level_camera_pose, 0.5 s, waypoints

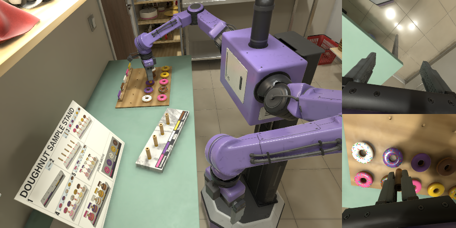R -188 683 1130, -1 100 1, -31 -1 95, 15. L 82 609 321, 0 100 0, 51 0 -86, 94. Base. Camera 780, -6 65 76, 100 10 0
R453671533499600501469499595015 L520652330500600500551500414094 B500500500

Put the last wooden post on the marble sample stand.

R472671494500600500415500552009
